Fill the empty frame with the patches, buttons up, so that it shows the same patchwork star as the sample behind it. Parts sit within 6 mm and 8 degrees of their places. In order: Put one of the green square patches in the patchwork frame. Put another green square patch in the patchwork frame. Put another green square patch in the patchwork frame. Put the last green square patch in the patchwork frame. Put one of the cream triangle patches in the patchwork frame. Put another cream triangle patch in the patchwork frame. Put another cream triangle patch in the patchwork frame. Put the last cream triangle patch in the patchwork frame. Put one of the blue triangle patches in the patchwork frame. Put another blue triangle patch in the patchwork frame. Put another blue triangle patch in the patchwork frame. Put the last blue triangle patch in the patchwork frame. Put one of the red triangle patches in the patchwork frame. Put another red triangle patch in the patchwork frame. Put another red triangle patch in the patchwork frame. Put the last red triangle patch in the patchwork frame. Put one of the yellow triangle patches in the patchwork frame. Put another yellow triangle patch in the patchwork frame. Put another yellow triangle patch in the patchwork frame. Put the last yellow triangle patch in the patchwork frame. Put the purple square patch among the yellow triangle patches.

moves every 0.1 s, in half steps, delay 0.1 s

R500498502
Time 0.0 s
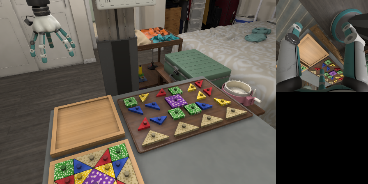C536 R405568428500600500597500524158t500410647i585472647m553573647r447573647l415472647e437421477

R504498502500502500500t500504500i496501500m498497500r502497500l504501500
R512498500500506500500t500507500i493502500m496494500r504494500l507502500
R532498497500516500500t500510500i491503500m494492500r506492500l509503500
R556498494500530500500t500510500i491503500m494492500r506492500l509503500
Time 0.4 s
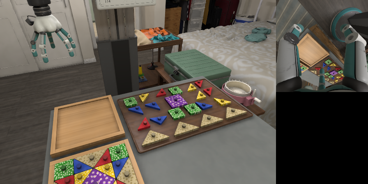C536 R408567428500600500598500518149t500417647i578474647m549567647r451567647l422474647e438421477

R580498491500544500500t500509500i490503500m494492500r506492500l510503500
R600500488500556500500t500506500i490504500m494491500r506491500l510504500
R611500486500562500500t500505500i490504500m494491500r506491500l510504500
R613498486498564500500t500505500i490504500m494491500r506491500l510504500
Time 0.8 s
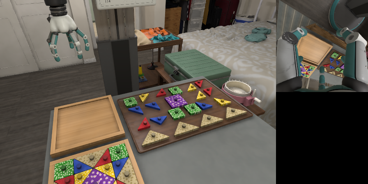C536 R429568424499600500598501479126t500427647i567479647m541556647r459556647l433479647e448419476

R614498488498564500500t500506500i490503500m493491500r507491500l510503500
R614498488500564498500t500507500i489503500m493491500r507491500l511503500
R613498486500564498500t500508500i489503500m493491500r507491500l511503500
R611498484500564498500t500509500i489503500m493491500r507491500l511503500
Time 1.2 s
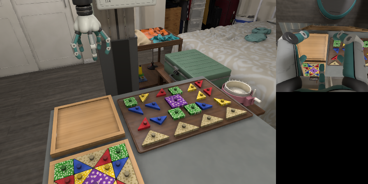C536 R454568421499600500576501435103t500435647i554482647m533546647r467546647l446482647e460418474

R601498486498556498500t500509500i489504500m493491500r507491500l511504500
R582498489498548498500t500509500i489504500m493491500r507491500l511504500
R556498494500534498500t500509500i489504500m493490500r507490500l511504500
R530498497500518498500t500510500i489504500m493490500r507490500l511504500
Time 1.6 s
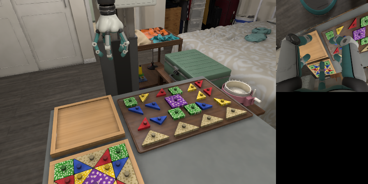C536 R473567419499600500549501413078t500446647i542487647m525535647r475535647l458487647e469418473

R510500500500508498500t500510500i488504500m493490500r507490500l511504500
R502500500t500511500i488504500m493490500r507490500l512504500
Rt500511499i488503499m493490499r507490499l512504499
R498498502t500511499i489503499m493490499r507490499l512503499
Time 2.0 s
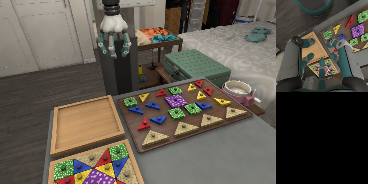C536 R475568418500600500546500411050t500460647i528491647m517524647r483524647l472491647e470419473

Rt500511500i494502500m496495500r504495500l506502500
Rt500511500i495502500m497496500r503496500l505501500
Rt500511500
R496496502t500501500i496501499m498497499r502497499l504501499
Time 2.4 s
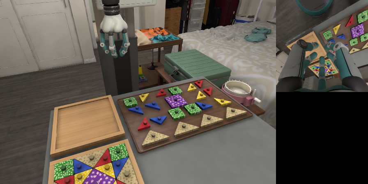C536 R474568419500600500546500411031t500473647i521493647m513518647r487518647l479493647e470419473

Rt500503498i492502496m495493496r505493496l508503496
Rt500502500i499500500m500499500r500499500l500501500
Rt500504500i502500501m501502501r499502501l498500501
Rt500503501i504499502
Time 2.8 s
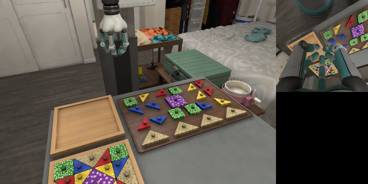C536 R474567419500600500546500411025t500476646i518494646m511515646r489515646l482495646e470418473

Rt500501500i499500500m500499500r501500500l501500500 B501501500
Rt500501500i501500500m501501500r499501500l499499500 B507508500
Rt500501500 B515518500
B520523500
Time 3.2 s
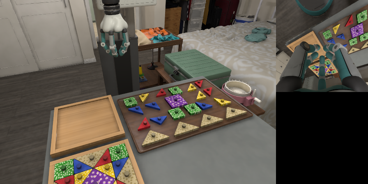C536 R476567418500600500546500411026t500478646i519494646m512516646r488516646l481494646e471418472

B517520500
B508510500
hold
hold
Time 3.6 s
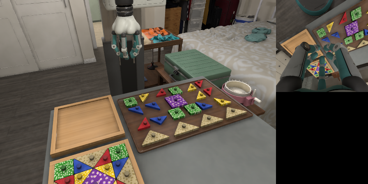C536 R485567413500600500546501411027t500479646i520494646m513517646r487517646l480493646e480418468

R494498504
hold
hold
hold
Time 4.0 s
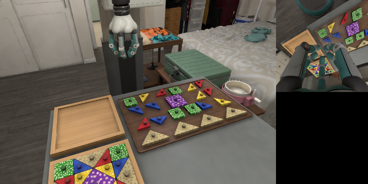C536 R484567414500600500546500411027t500479646i520494646m513517646r487517646l480493646e480418468

hold
hold
hold
hold
R498506502e500508500
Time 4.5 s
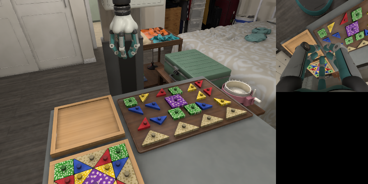C536 R484567414500600500546500411027t500479646i520494646m513517646r487517646l480493646e480418468

R498518502e500520500
R498530502e500532500
R500540502e500540498
R500548502e500546492
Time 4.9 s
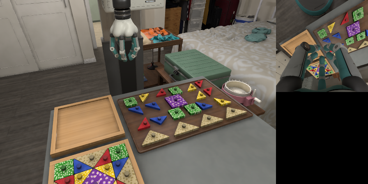C536 R484573414500600500546500411027t500479646i520494646m513517646r487517646l480493646e480425468

R498548502e500546492
R498542500e500542498
R498538500e500540502
R498536502e500540502
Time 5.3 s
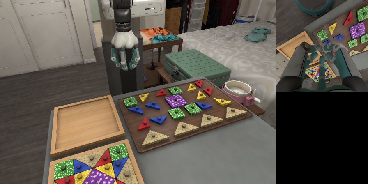C536 R484583414500600500546500411027t500479646i520494646m513517646r487517646l480493646e480435467

R498538502e500540500
R498538502e500540500
R500540502e500542498
R500538502e500540500
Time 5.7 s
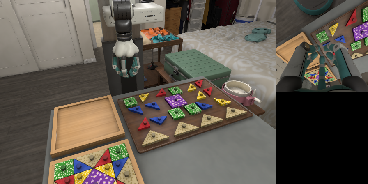C536 R484592414500600500546500411027t500479646i520494646m513517646r487517646l480493646e480444467

R498536502e500540502
R498538502e500540502
R498538502e500542500
R500532500e500538506
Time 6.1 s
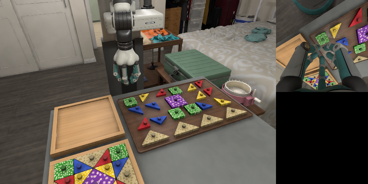C536 R484600414500600500546500411027t500479646i520494646m513517646r487517646l480493646e480450467

R498518500e500526508
R498506502
hold
hold
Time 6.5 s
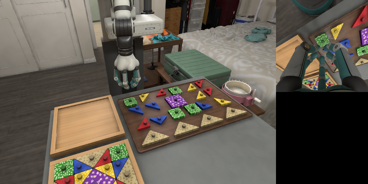C536 R484604414500600500546500411027t500479646i520494646m513517646r487517646l480493646e480456468

hold
hold
R500502502
R500510502
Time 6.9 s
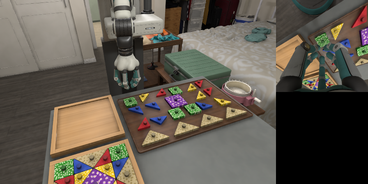C536 R484605414500600500546500411027t500479646i520494646m513517646r487517646l480493646e480456468

R500524500
R500536498
R500532498
R500520502
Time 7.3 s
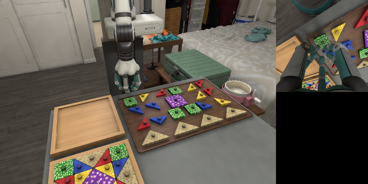C536 R485611413500600500546500411027t500479646i520494646m513517646r487517646l480493646e480460463

R500510504
R500506502
R498504502
R498502502
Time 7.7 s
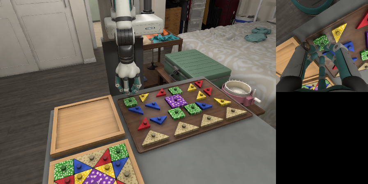C536 R485613413500600500546500411027t500479646i520494646m513517646r487517646l480493646e481461461

R498502502
hold
hold
hold
R500514502
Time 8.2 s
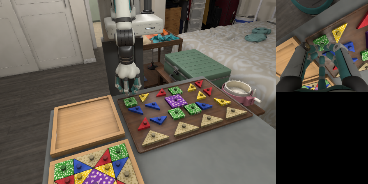C536 R485614413500600500546500411027t500479646i520494646m513517646r487517646l480493646e481461461

R498530502
R498540500
R498542502
R498536502
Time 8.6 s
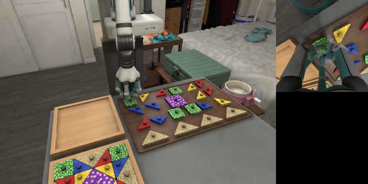C536 R485621413500600500546500411027t500479646i520494646m513517646r487517646l480493646e481466455

R498526502t500501500i499500500m499499500r501499500l501501500
R498514502t500505500i496501500m497496500r503496500l504502500
R500506502
R500502500t500505500i495501500m497496500r503496500l505501500
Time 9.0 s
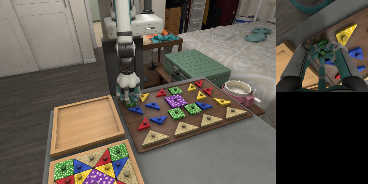C536 R485626414500600500546500411024t500480646i519494646m512516647r488516647l481494646e481469453

Rt500505500i495501500m497496500r503496500l505501500
Rt500505500i495501500m497496500r503496500l505501500
Rt500505500i495502500m497496500r503496500l505502500
Rt500499500i500500499m500499500r503496500l505502500
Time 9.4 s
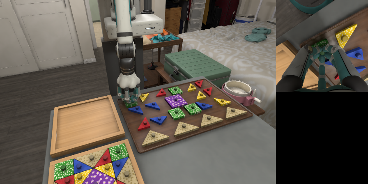C536 R485626413500600500546500411012t500486647i514495647m508512647r492511647l487496647e481469452

Rt500502498i497501498m498497498r502498498l502501498
R498498502t500506497i492503496m495494496r504494496l506502496
R498488502t500508496i490503495m494492495r504494495l507503495
R498470502t500505498i493502497m496495497r503496497l505502497
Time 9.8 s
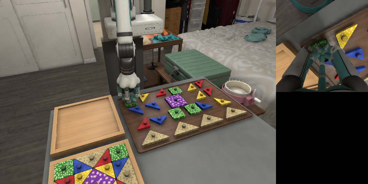C536 R485625413500600500546500411010t500487647i513496647m508511647r492510647l488496647e481469453

R496454502i494502497
R488444502r503495497
R464450499m497494497r504495497
R438462494
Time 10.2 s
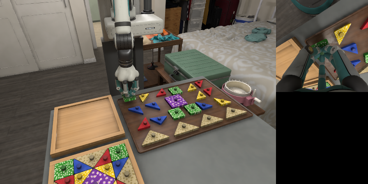C536 R483616413500600500546500411010t500487647i513496647m508511647r492510647l488496647e480463458

R408482493l506502497
R390498490
R392508490t500505497i493502496m496494496r504494496
R410510493i492502496m495493496r505494496l507502496
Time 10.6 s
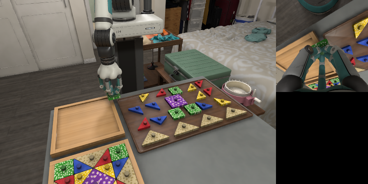C536 R460613411501600500546500411010t500487647i513496647m508511647r492510647l488496647e467462460

R442508496t500506497m495493495
R472506501
R490504502500502502500
R498504500
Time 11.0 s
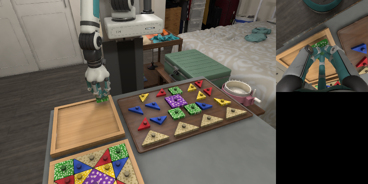C536 R451615410500600500546500411010t500487647i513496647m507511647r493510647l488496646e463464459

R500504500
hold
hold
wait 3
R502500502
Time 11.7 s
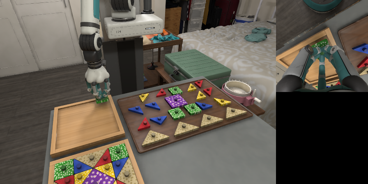C536 R451616410500600500545500411010t500487647i513496647m508511647r493510647l488496646e463464459

hold
hold
hold
R500506502
R500514502
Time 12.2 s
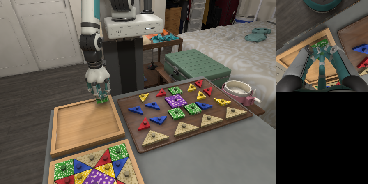C536 R452616410500600500545500411010t500487647i513496647m508511647r493510647l488496646e463464458

R500520500
R500522502
R502518506
R502514508t500504498i494502497m497495497r504495497l505502497
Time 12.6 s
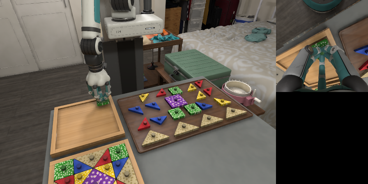C536 R452621410500600501545501411010t500487647i513496647m508511647r493510647l488496646e462468455

R502508506t500501499i498501499m499498499r501498499l502501499
R500504504t500499500i501500500m500501500r500501500l499500500
hold
R500500502t500499500i501500500m500501500r499501500l499500500
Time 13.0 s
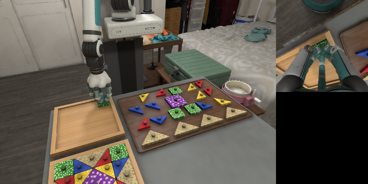C536 R452623411500600500545500411012t500486647i514496647m508512647r492511647l487496647e462468454

Ri501499500m501501500
Rt500497500i503499500m502503500r498503500l497499500
Rt500497500i505498500m503503500r497504500
Rm503503500
R500498502t500498500i502499500m501501500r499502500
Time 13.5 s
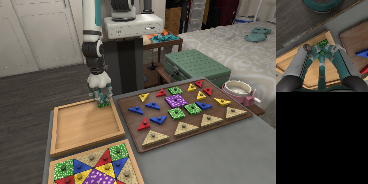C536 R452623411500600500545500411019t500483647i517494647m510514647r490514647l484495647e462468454

R500488502
R500478502
R502468502r500499500l499500500
R508460502t500498500i501500500m501501500r499501500l498499500
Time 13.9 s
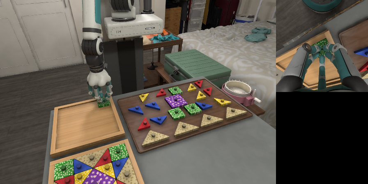C536 R452620411500600500545500411020t500482647i518494647m511515647r489515647l484495647e462467456

R528464507t500497500i502500500m502502500r498502500l496499500
R553474516l497499500
R581486521
R601494526
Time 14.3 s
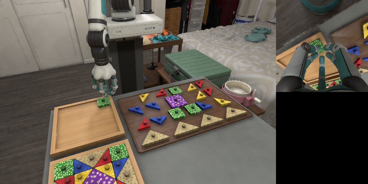C536 R464613414500600500545500411025t500479647i520494647m512516647r488517647l481494647e469461462

R611498530
R613498530
R615498530
R615500530
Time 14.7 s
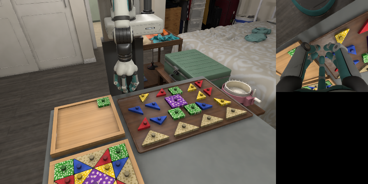C536 R489613420499600500545501411026t500479647i520494647m512517647r487517647l480494647e483459464

R615500530
R615498530
R615498530
R613498528
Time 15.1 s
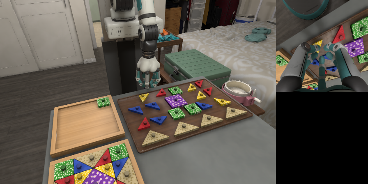C536 R511613426499600500545501411026t500479647i520494647m512517647r487517647l480494647e494459467

R613500528
R609500528
R595500525
R575498519
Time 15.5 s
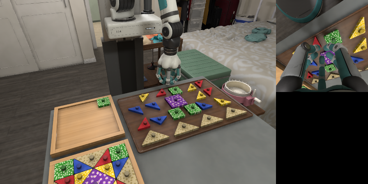C536 R538613433499600500545500411026t500479647i520494647m512517647r487517647l480494647e509461472

R548500512
R522500507
R506498502
hold
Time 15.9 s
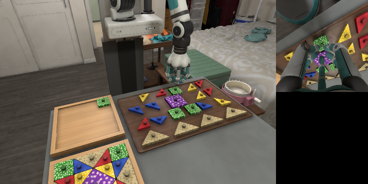C536 R545614435499600500545501411026t500479647i520494647m512517647r487517647l480494647e513462473

hold
hold
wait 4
R496512500
R494528500
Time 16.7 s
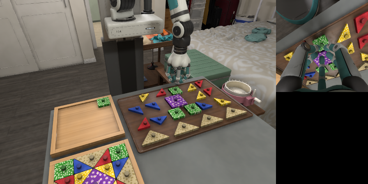C536 R545614434500600500545500411026t500479647i520494647m512517647r487517647l480494647e513463472

R496540502
R496542502
R498536502
R498526502t500502500i498500500m499499500r501499500l502501500
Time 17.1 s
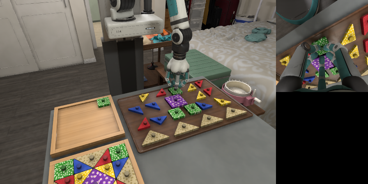C536 R544623434500600501545501411026t500479647i520494647m512517647r487517647l480494647e517468467

R498514502t500505500i495501500m497496500r503496500l505502500
R498506502t500505500
Rt500505500i495502500m497496500r503496500l505502500
Rt500505500i495502500m497496500r503496500l506502500
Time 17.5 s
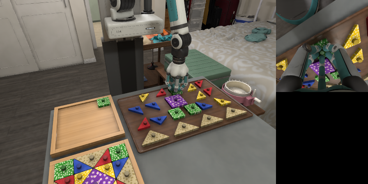C536 R544626434500600500545501411019t500483647i517494647m511514647r489515647l484495647e518470466

Rt500505500i495502500m497496500r503496500l506502500
Rt500506500i494502500m496496500r503495500l506502500
Rt500502499i497501499m498498499r501498499l503501499
Rt500505496i493502495m496494495r504494495l508502495
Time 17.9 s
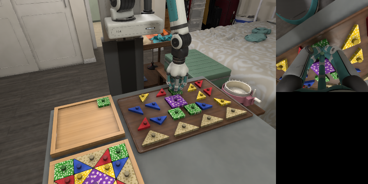C536 R544626434500600500545500411011t500487648i513496648m508512648r492511648l488497649e518470466

R498498500t500506495i490503493m494492493r506492493l510503493
R498486500i491503494m495492494r505493495
R498470502t500506497m495493496
R494452500
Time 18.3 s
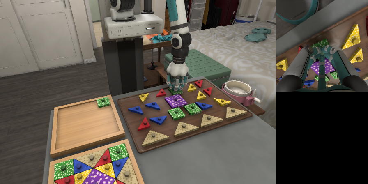C536 R544625434500600500545500411010t500488646i512496647m508511646r492511646l488497647e517469467

R490444496
R473450481
R453462464
R430480444
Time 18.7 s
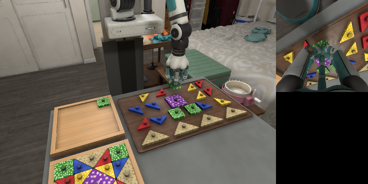C536 R540613431500600500545500411010t500488646i512496647m508511647r492511646l489497647e509461471

R414492429
R403498423
R401498420498500500500
R401498418
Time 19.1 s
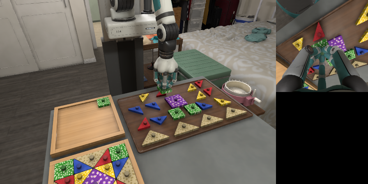C536 R522612415500600501545500411010t500488646i512496647m508511647r492511646l489497647e498463463

R401500420
R401500420
R399498420
R399496418
